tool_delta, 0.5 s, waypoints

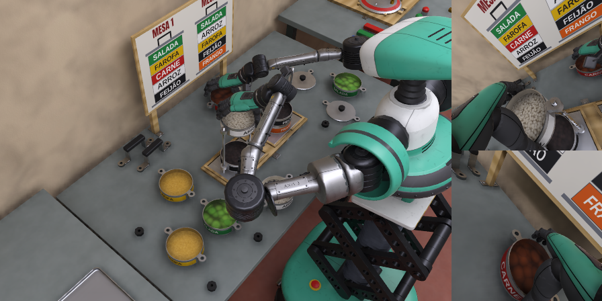R 2 1180 1245, -9 100 1, -95 -9 29, 96, tips 15 -31 112, 21 124 112, 4 125 113, -13 125 110, -29 121 89. L 48 986 962, -9 99 5, 91 10 -41, 96, tips 15 12 123, 21 -111 121, 4 -110 125, -12 -106 122, -28 -102 103. Base. Camera 1201, 0 76 65, 100 0 0

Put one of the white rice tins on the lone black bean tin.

R500500500t500501501i500501499m500500500l500500500 L500502513500500500496t497491502i499509503m501511502r502509502l500500500 B500500500
